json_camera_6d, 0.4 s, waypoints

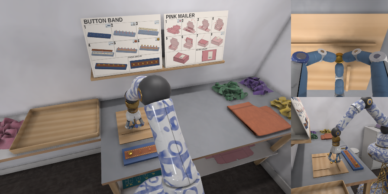R -71 184 879, 0 75 66, -96 -18 20, 15, tips 0 -16 133, 13 7 133, -14 7 132. Base. Head -15 41. Camera 768, 0 -75 -66
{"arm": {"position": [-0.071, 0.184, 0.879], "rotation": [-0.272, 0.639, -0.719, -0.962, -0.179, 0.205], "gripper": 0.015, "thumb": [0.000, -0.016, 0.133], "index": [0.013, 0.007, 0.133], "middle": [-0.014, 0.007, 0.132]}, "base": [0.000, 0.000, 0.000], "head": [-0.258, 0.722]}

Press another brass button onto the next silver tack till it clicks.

{"arm": {"position": [-0.046, 0.246, 0.801], "rotation": [-0.272, 0.636, -0.723, -0.962, -0.176, 0.207], "gripper": 0.000, "thumb": [0.000, -0.014, 0.131], "index": [0.009, 0.004, 0.130], "middle": [-0.010, 0.006, 0.130]}, "base": [0.000, 0.000, 0.001], "head": [-0.258, 0.722]}
